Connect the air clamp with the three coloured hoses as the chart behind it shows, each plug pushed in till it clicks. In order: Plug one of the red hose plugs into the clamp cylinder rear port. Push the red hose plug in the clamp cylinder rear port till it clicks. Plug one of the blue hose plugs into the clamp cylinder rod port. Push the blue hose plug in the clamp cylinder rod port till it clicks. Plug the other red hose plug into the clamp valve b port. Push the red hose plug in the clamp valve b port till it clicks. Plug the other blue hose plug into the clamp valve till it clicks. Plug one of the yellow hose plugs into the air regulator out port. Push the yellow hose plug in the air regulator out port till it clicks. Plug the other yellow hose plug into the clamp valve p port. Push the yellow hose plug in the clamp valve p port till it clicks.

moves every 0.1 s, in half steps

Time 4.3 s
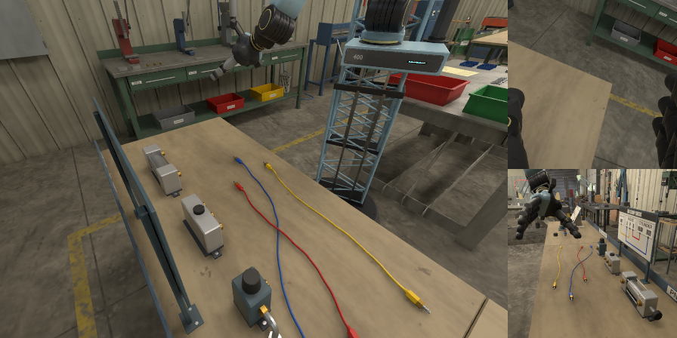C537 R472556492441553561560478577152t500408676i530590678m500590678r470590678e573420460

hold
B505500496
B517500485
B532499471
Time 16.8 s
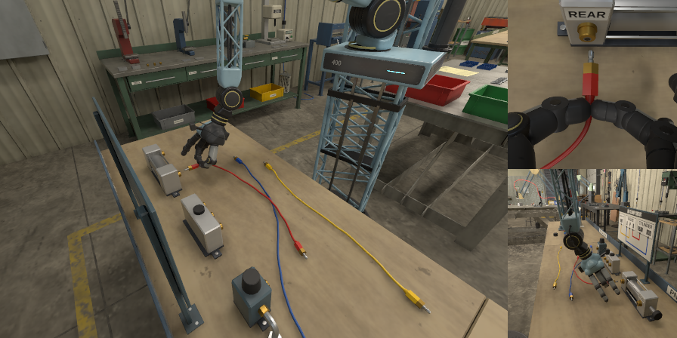C537 R444631434456585471445500583000t500487659i530593677m500507661r470593677e492460473

Rt500515490i500495502m500476483
Rt500514490i500499500m500477484r500499500
Ri500503499r500503499
R497502497500498500500t500515490i500504498r500505498
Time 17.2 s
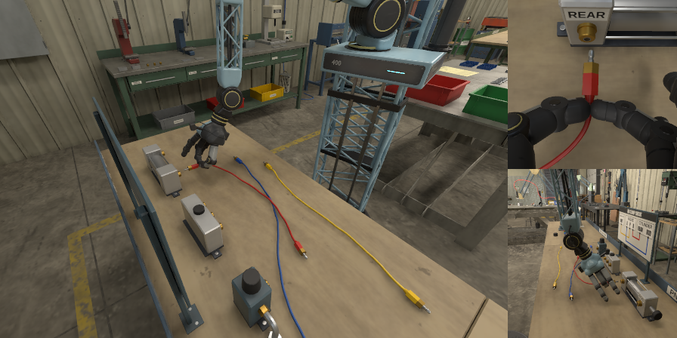C537 R444631434456585471445500583000t500486659i530589678m500507662r470589678e492460473

R491504491500496500500i500504498
R487504490500494500500r500503499
R488504488500492500500i500502499r500502499
R493502492
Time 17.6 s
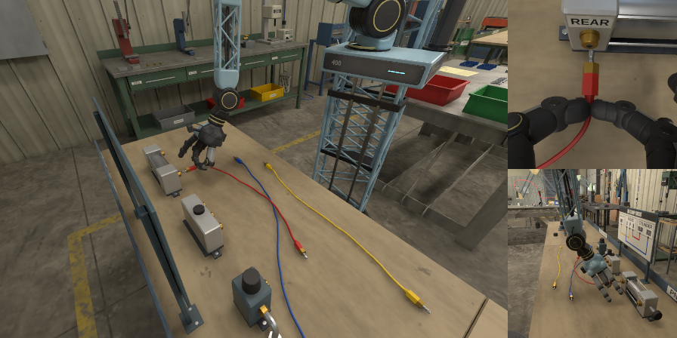C537 R441632431457585469442500581000t500486659i530593677m500507662r470594677e491461474

R497502497
Ri500501500
hold
hold
R499498497501498498500
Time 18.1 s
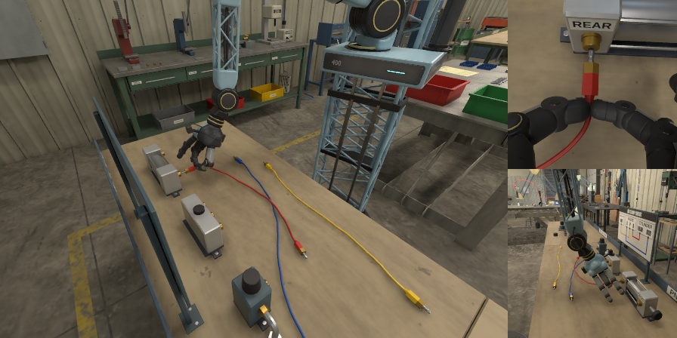C537 R441632431457585469441500581000t500486659i530595676m500507662r470594677e490462475

R495498496502498496500
R494498495
R494498495
R495498498
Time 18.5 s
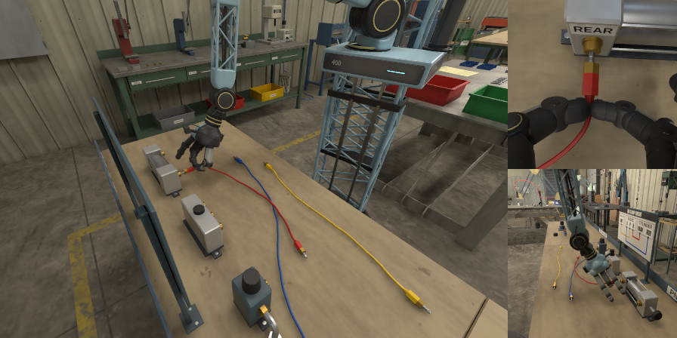C537 R440632430459586469440500580000t500486659i530595676m500507662r470594677e490461474

R498500499
hold
hold
R494500495
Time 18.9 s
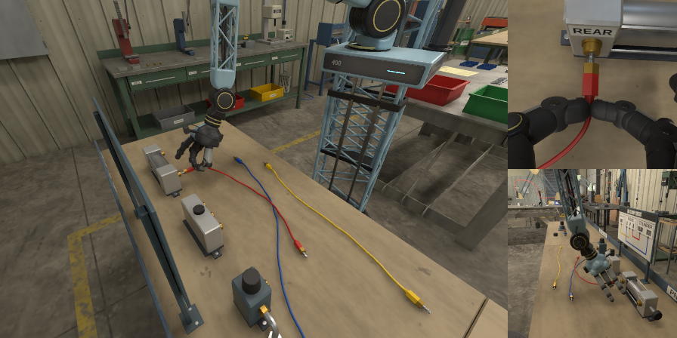C537 R439632430459586469440500580000t500486659i530595676m500507662r470594677e490462474

R488500492t500518488m500473480
R483500488t500520486m500470476
R481500485500498500500t500522484m500467472
R481498485t500524482m500464468
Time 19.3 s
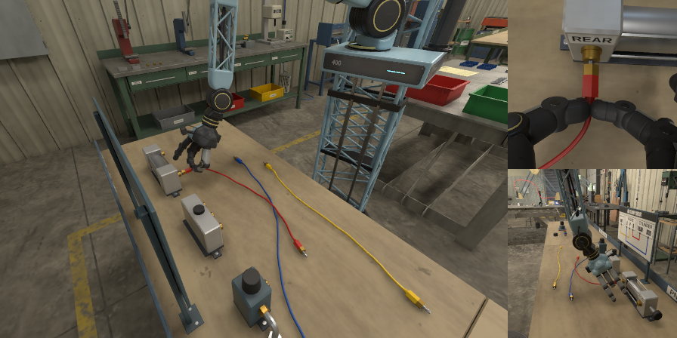C537 R437633429459586469440500580000t500486659i530595676m500507662r470594677e490462474

R477496483t500526480m500461464
R478496481t500527479m500460463
R479496484
R480494487
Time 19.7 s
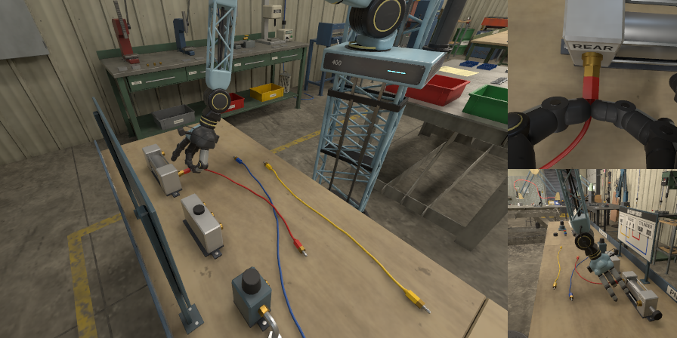C537 R436632427460586469440500580000t500487658i530594676m500507661r470594677e490463474

hold
hold
hold
R492498494t500524482i500503499m500464468r500503498e504498486
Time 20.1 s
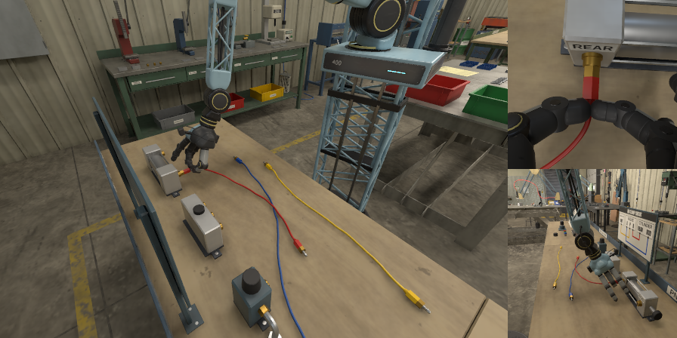C537 R436632427460586469440500580000t500487658i530595676m500507661r470594676e490463474

R502500501t500509492i500514492m500483485r500515492e503496488
R502500501t500491498i500517491m500509497r500522488e502496496
Rt500485500i500521487m500519499r500518489e501500498
Rt500484500i500517488m500521500r500515489
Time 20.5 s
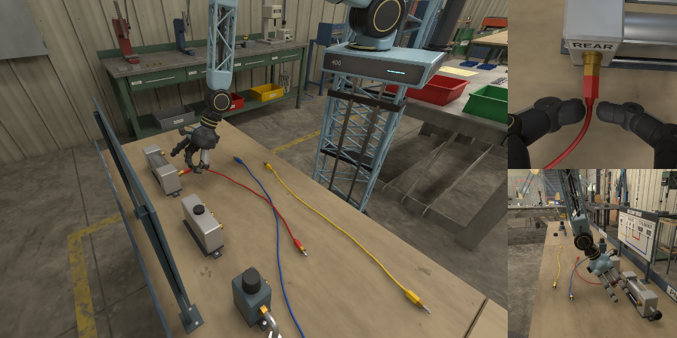C537 R436632428459586469440500580018t500478657i530616664m500519659r470616665e490462472

Rt500489501m500514501r500506495
Rt500496500i500506494m500505500
Rr500505495
Ri500503497m500499500
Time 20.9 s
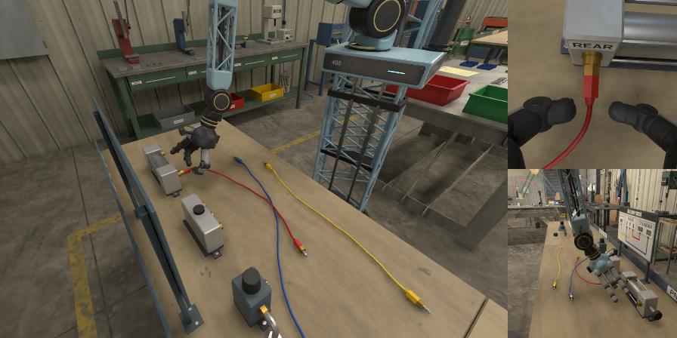C537 R436632428459586469440500580034t500471657i530620661m500527660r470622659e490462472

R508486506500504500500
R523462517501512498500
R540448524497520497500
R549454528495530498500i500504496
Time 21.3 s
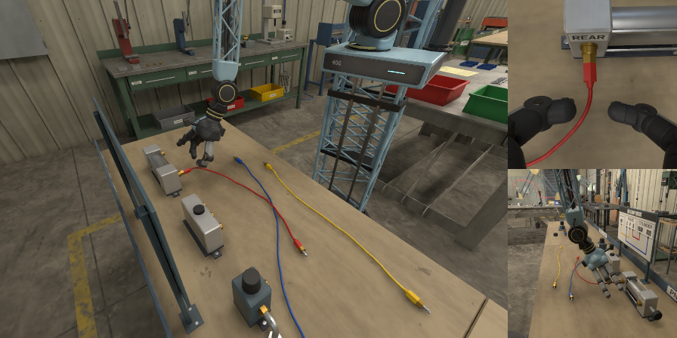C537 R442624432457586472449502586033t500471658i530622659m500527659r470624657e494455472

R548470530493534497500i500504496
R544486524490536498500
R542498523490536498500i500503497
R540502522488536497500
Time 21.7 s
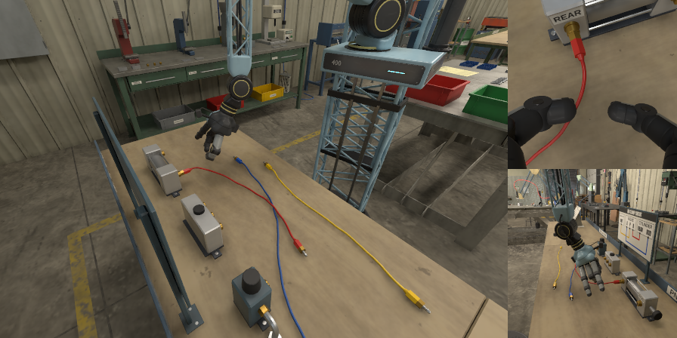C537 R452622437452585478474510596033t500471658i530621660m500527659r470624657e498449470

R541504521488536497500
R542506523488536497500
R543506521489534495500i500503497
R543506521490534493500
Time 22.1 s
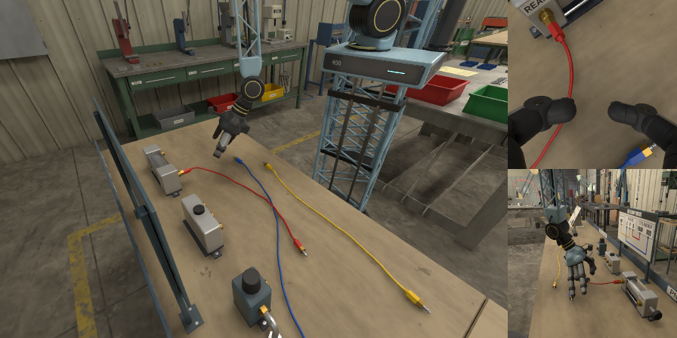C537 R461623442450585483500519598033t500471658i530620661m500527659r470624657e497450472

R543506521493536492500
R541506521495536491500i500503497
R539504520500536489500
R537504519505536489500i500503497
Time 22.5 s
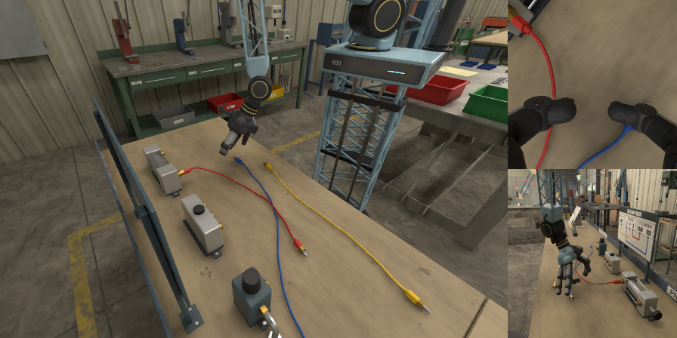C537 R470624447453588495528521594033t500471658i530619662m500527659r470624657e498449471

R536504516509534491500i500503497
R534504513513534491500i500503497
R530504511515534491500i500507494
R526506510519534493500
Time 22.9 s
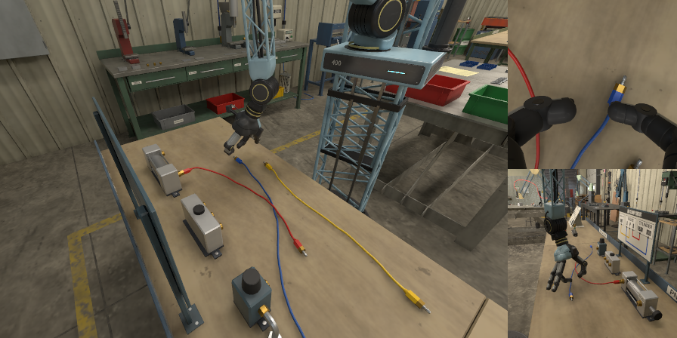C537 R477625451460590513552511584033t500471658i530620661m500527659r470624657e503448456

R523510508520532494500i500507493
R520514505520528496500i500503497
R517520506520526496500
R515528507521526498500
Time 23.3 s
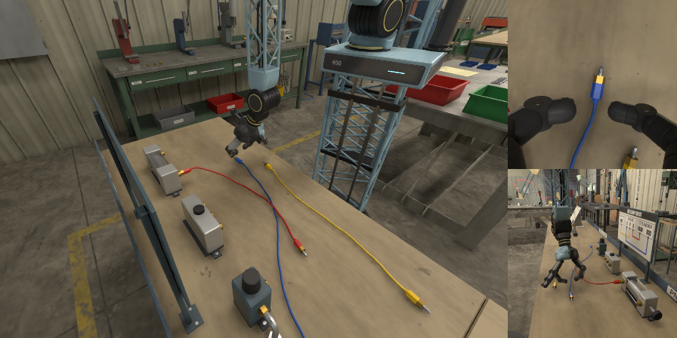C537 R481629453468589533570498572033t500471658i530622659m500527659r470624657e511451437

R514536504520524500500i500504496
R511542500514520502500
R506540501508514501500
R501524503
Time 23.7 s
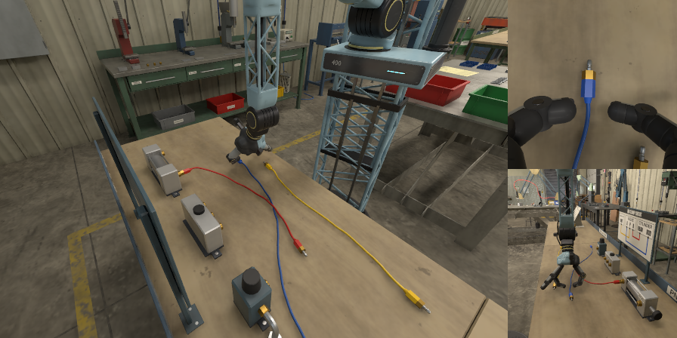C537 R484637454472585545578493562033t500471658i530622659m500527659r470624657e510462428

hold
R500500500
hold
R500504500t500502500i500503497m500498500
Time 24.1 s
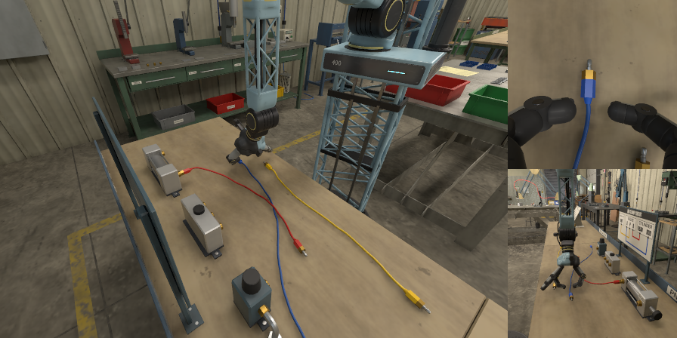C537 R484638454472585545578493562033t500471658i530622659m500527659r470624657e510463427

R498516499t500505500m500496500
R499528497m500496501
R499532497t500503499i500502498m500495499r500499501
R500528500t500498500i500503497m500500501r500501500
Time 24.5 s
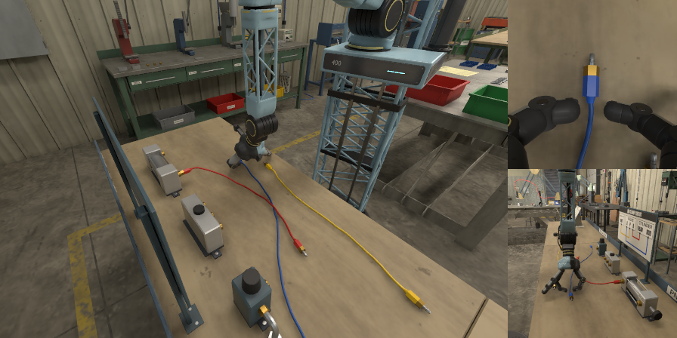C537 R483643453472585545578493562023t500475657i530621661m500522659r470624657e508468426

R500522500t500501500m500498500
R500516500t500503501m500496501
Rt500504501m500495500
R502508501m500495500
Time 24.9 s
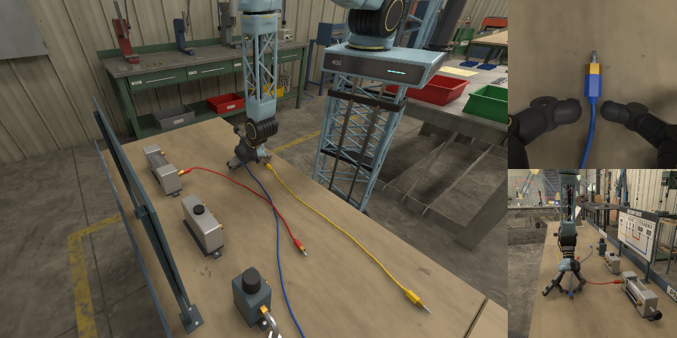C537 R483645453472585545578493562018t500477657i530620661m500518660r470626655e508471425

Rt500503501m500495500
Rt500503501m500495500
Rt500503501m500495500
Rt500503501m500495500
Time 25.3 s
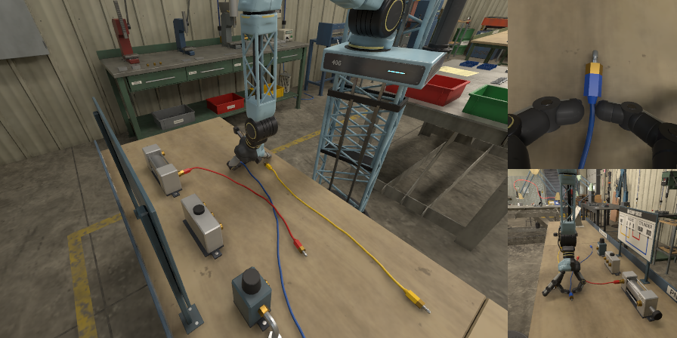C537 R483645453472585545578493562010t500480657i530620661m500512660r470626655e508471425

Rt500503501m500495500
Rt500504501m500495500
Rm500495500
Rt500504502m500495500
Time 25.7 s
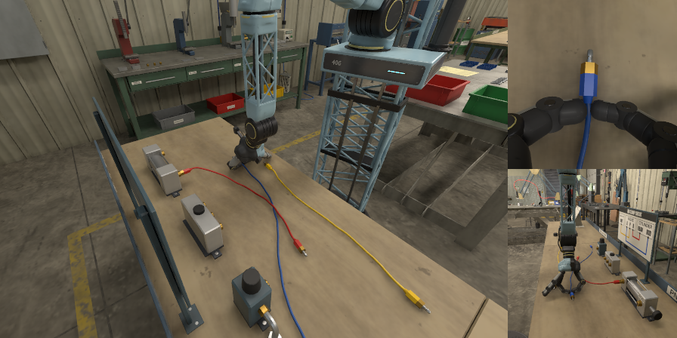C537 R483645453472585545578493562002t500482657i530620661m500508661r470626655e507471425

Rt500504501m500494499
R503506503t500501500m500497498
R503502503t500511494i500502498m500480487r500496504
R503496503t500521487i500498501m500468473r500493506
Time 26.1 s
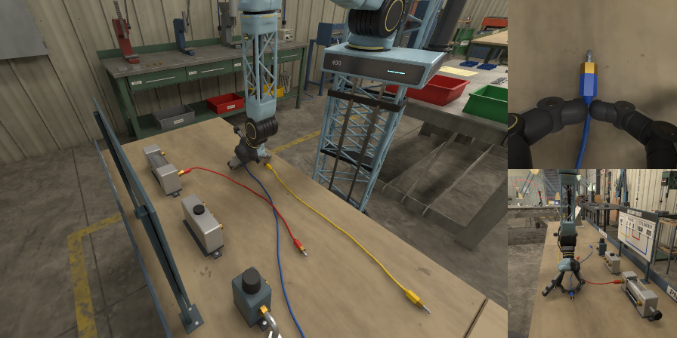C537 R483645453472585545578493562000t500484657i530619662m500505660r470625657e508470425

R501488503502500501500t500526482i500495504m500462463r500493506
R500480500i500494504m500462464r500493506
R500474500t500525482i500496503m500462465r500492506
R500472500t500523485i500496503m500465470r500492506
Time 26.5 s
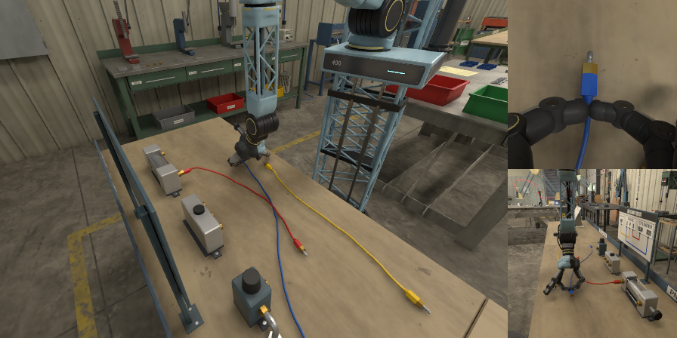C537 R483640453472585545578493562000t500485658i530608670m500505661r470615665e509467426

R500482500t500520487i500495503m500469474r500492506
Rt500518489i500495503m500472479r500492505
Rt500515491i500497502m500476483r500492505
Rt500514492i500498501m500478484r500492505
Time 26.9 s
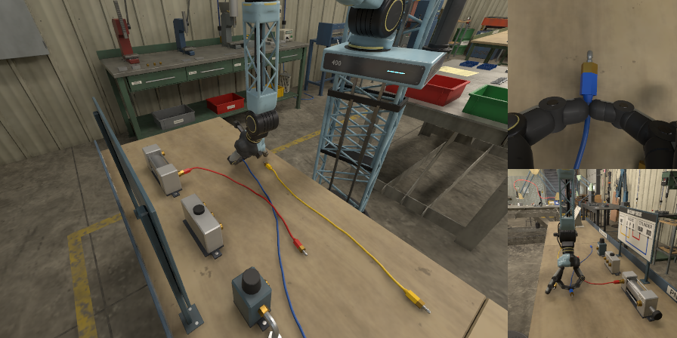C537 R483639453472585545578493562000t500484658i530604673m500505662r470606671e509465426

Ri500501499r500492505
Ri500503498r500494503
R497492501498496499500i500500499r500498501
R494470504494490499500i500498501
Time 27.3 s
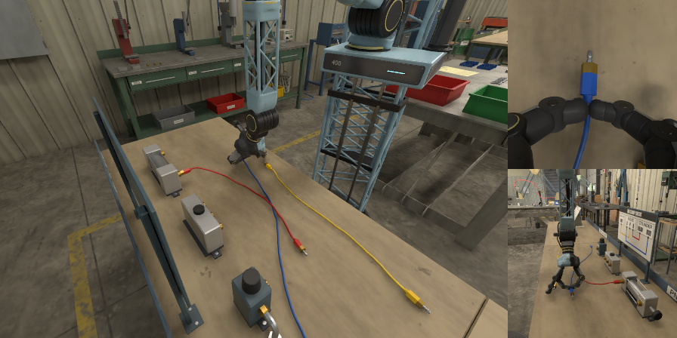C537 R483638453471585544577493564000t500484659i530603673m500505662r470599675e510464427

R490454507489482500500i500497501r500499500
R484458510485478500500i500496502r500499500e502446545
R479468513484476502500t500515491m500477483r500499500e481456571
R476478514483476503500t500518489i500496502m500473479r500497501
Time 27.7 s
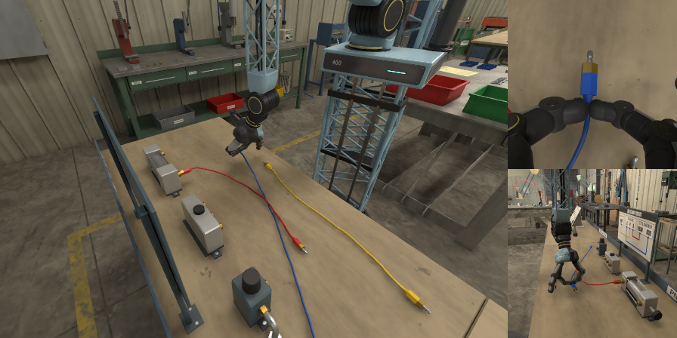C537 R479630455464589529565501576000t500484659i530600674m500505662r470598675e510453436

R476484514482476505500t500520487m500469475
R475486513482474505500t500523485i500497501m500466471r500497501
R469488515483472508500t500525482m500463466
R464490517485470509500t500527479i500498501m500460461
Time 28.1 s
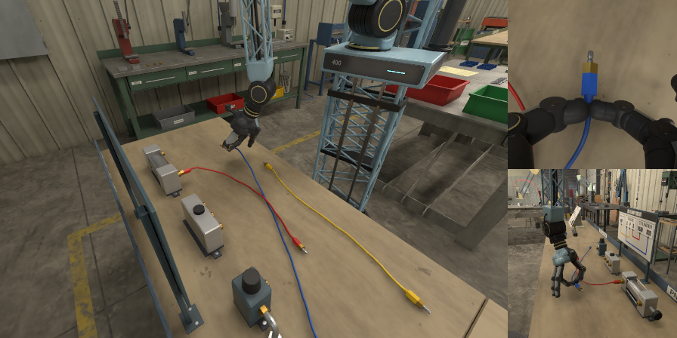C537 R473627457456589511549513586000t500485658i530596676m500505661r470595676e502449456

R458492516486466511500
R454494519488464512500
R449496521494464513500i500499500
R444498521499464513500
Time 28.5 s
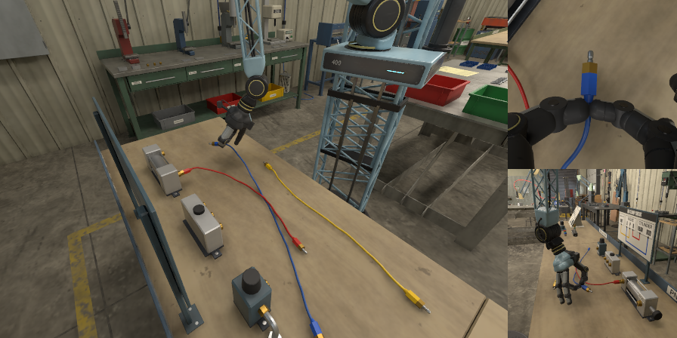C537 R462625461448585494524521595000t500485658i530594677m500505661r470594676e496451477

R443498520503464512500e484514570
R439500523508466510500e488512556
R438500525511466509500e492508533
R438502520514466508500e495506522
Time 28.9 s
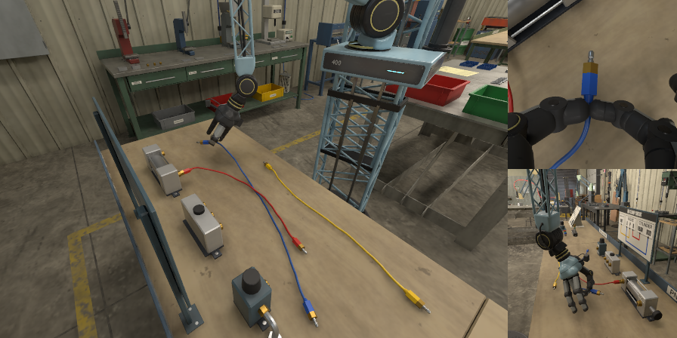C537 R449625465445582486497515599000t500485658i530594676m500505661r470594676e493453487

R438502520515466505500e495506520
R439504523514466502500e496506523
R441504519513464501500
R442508516511464500500
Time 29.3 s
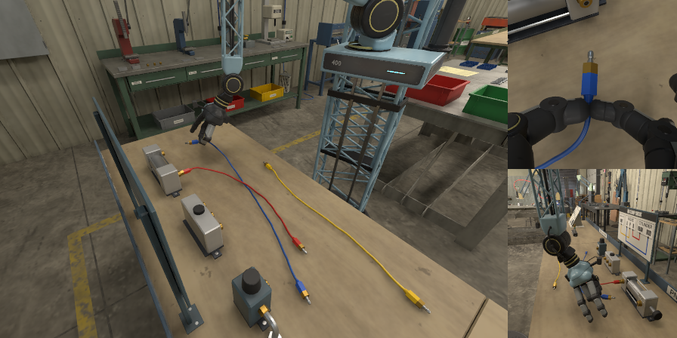C537 R436626470448583480471504595000t500485658i530594676m500505661r470594676e492455492

R441510515506464501500
R439514510504464500500
R434516501503466499500
R435520488502470501500
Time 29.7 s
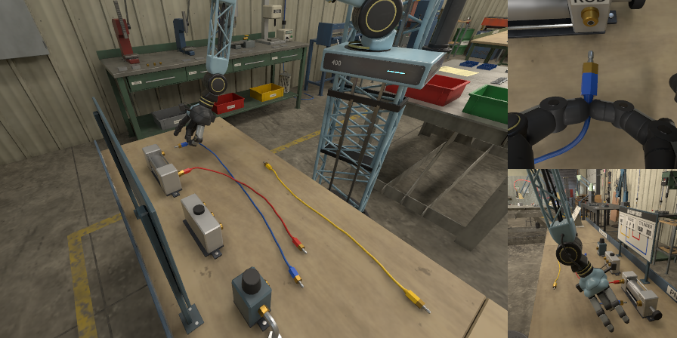C537 R423630471454584471447500585000t500485658i530594676m500505661r470594676e490461507

R445520482498480504500
R461518480498488504500
R480508487499494502500
hold
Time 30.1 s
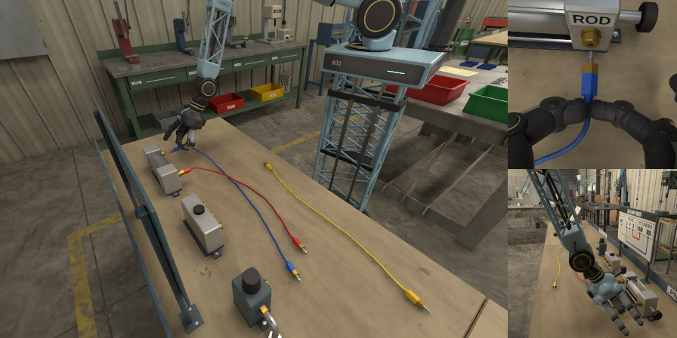C537 R415632468455583467440499580000t500485658i530594676m500505661r470594676e487469514

Rt500524482i500498501m500464467r500498501
Rt500521485i500492503m500467472r500492503
R501502498t500518488i500491503m500471477r500491503
Rt500515490i500494502m500476482r500494502
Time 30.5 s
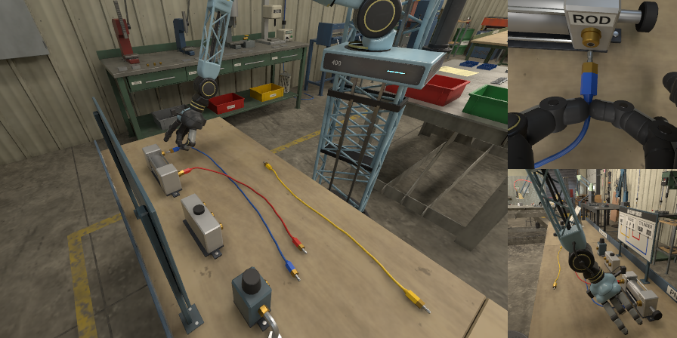C537 R416633467455583467440500580000t500485659i530587679m500505662r470587679e487469515

R502500496t500514491i500501500m500477484r500501500
R502500496i500505499r500505499
Ri500506498r500506498
hold
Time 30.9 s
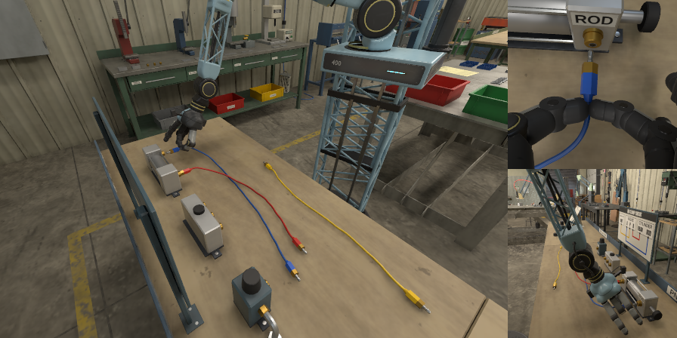C537 R416633467455583467440500580000t500484659i530592678m500505662r470592678e487470514

Ri500503499r500503499
Ri500502499r500502499
R498498499
R492496499499498502500
R492496499
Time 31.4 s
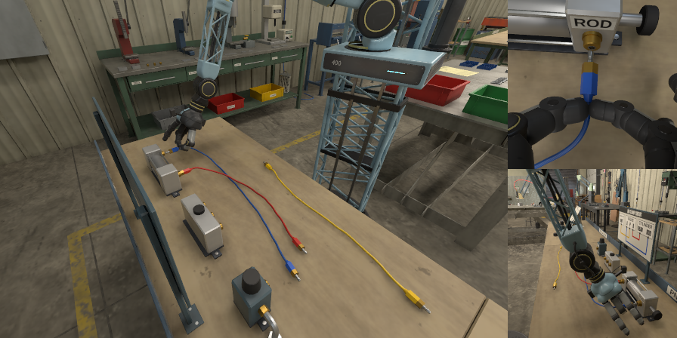C537 R415632467455583466440499580000t500484659i530594677m500505662r470594677e487470515

R496498500
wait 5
R500498500
hold
R500498500
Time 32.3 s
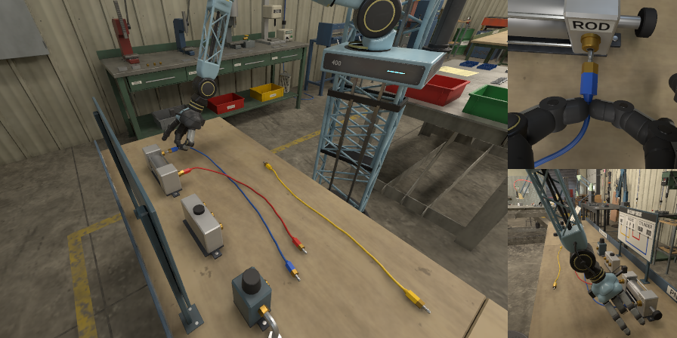C537 R414632467455583466440500580000t500484659i530594677m500505662r470594677e487470515

hold
hold
R500500500498498499500
hold
R498500499500498500500
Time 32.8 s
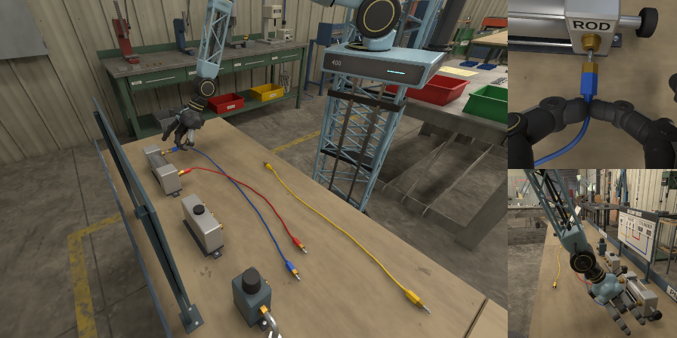C537 R414632467455583465439500579000t500484659i530594677m500505662r470594677e487471517

R495500496
R494500495
R493500497
hold
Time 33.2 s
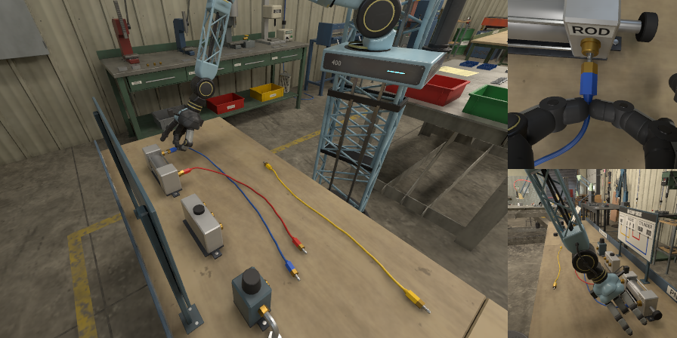C537 R413632466455583465439500579000t500484659i530594677m500505662r470594677e487471517

hold
R501498498
hold
R499500497
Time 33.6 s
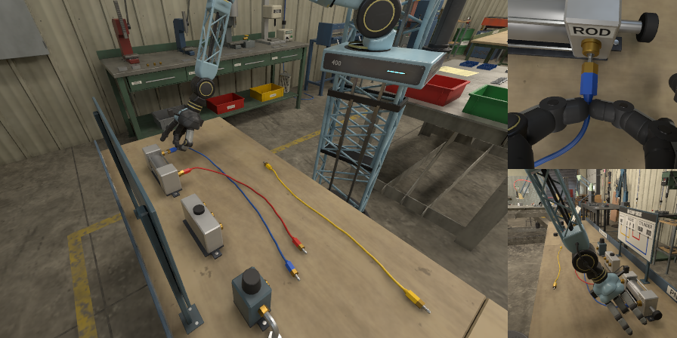C537 R413632466455583465439500579000t500484659i530594677m500505662r470594677e487471517

R494500495
R489500491t500516489m500475481
R484500486t500519488m500472478
R480498482t500521486m500469474
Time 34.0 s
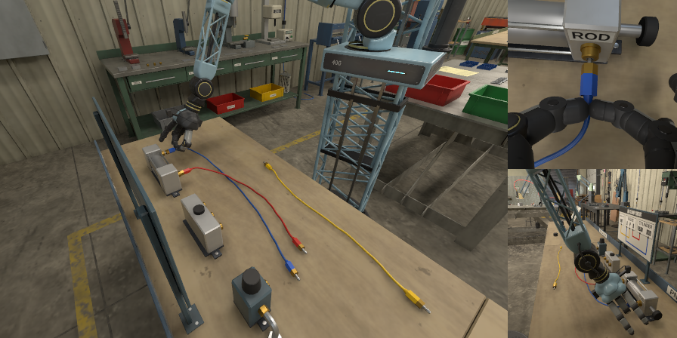C537 R411632465455583465439500579000t500485659i530594677m500505662r470594677e487472517

R476498480t500523483m500466469
R479496479t500525481m500463465
R478496477t500527480m500460462
R477496474
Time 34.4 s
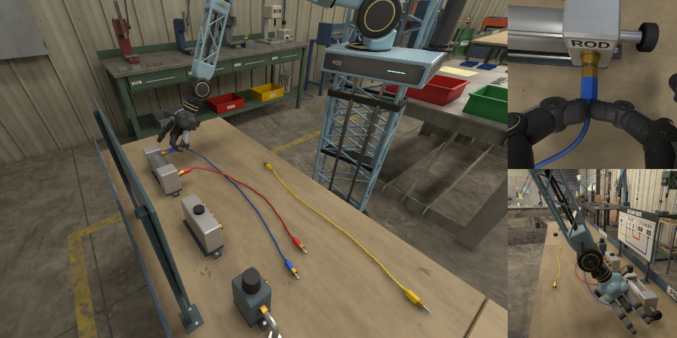C537 R410632464456583466439500579000t500485658i530594677m500505661r470594676e486473516

hold
hold
hold
hold
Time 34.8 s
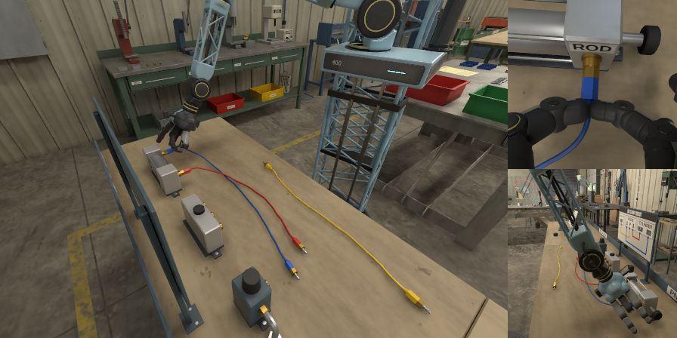C537 R409632463456583466439500579000t500486658i530594677m500505661r470594676e486473516

R493498492t500526481i500501500m500461463r500501500
R501498498t500517488i500508496m500472476r500508496
R501500498t500500496i500519490m500498492r500517491
Rt500488500i500522486m500518499r500522486
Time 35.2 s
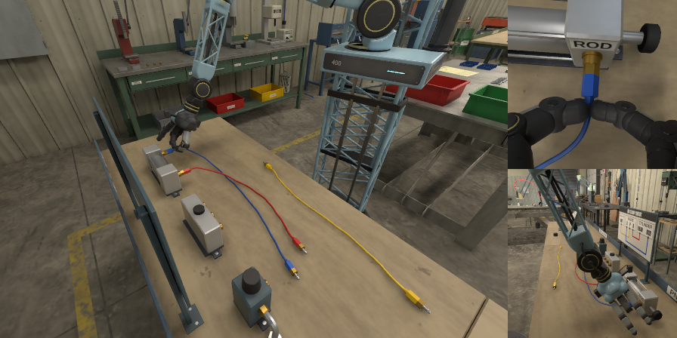C537 R410632463455582465439500579000t500484657i530608670m500508659r470606671e486472516

Rt500485500i500520486m500521499r500520486
Rt500486502i500511491m500520501r500515489
R502500501t500493501i500509492m500509501
Rm500502501
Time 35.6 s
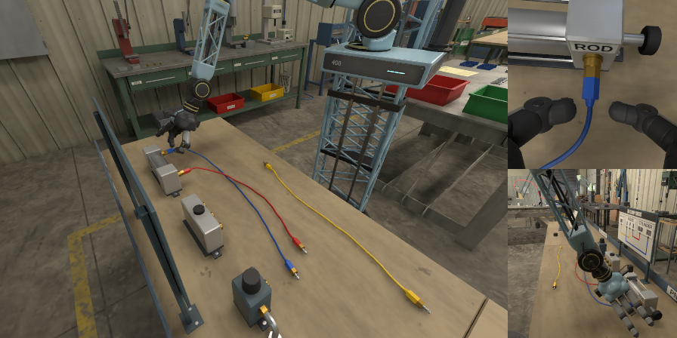C537 R410632463455582465439500579034t500471658i530622659m500528660r470624657e486472515

R501500503t500500501i500503497e500498496
R503500503t500501500i500504496m500499500
R501500503
hold
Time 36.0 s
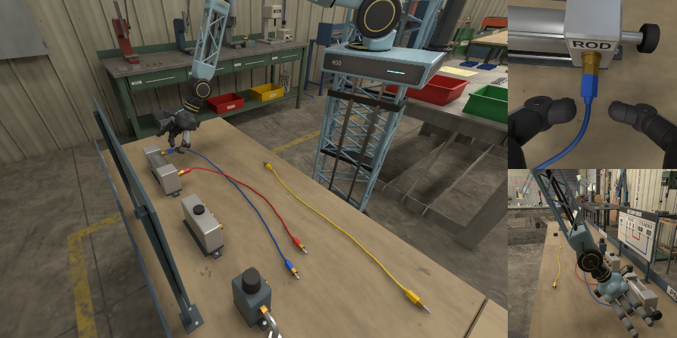C537 R410632464455582465439500579033t500471658i530622660m500527660r470625657e486472515

hold
hold
R521476503504496502500
R543456502507490503500
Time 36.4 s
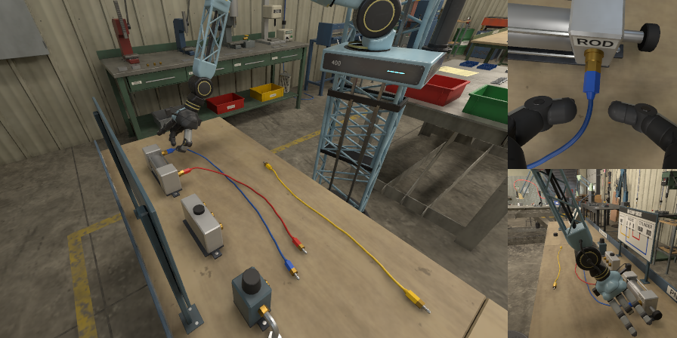C537 R413629464455583466437498578033t500471658i530622660m500527660r470625657e487470514

R564450480511484509500e522428442
R578462458516480514500e520434412
R580478439519480515500i500505496e517448398
R580488433519480515500e516466402
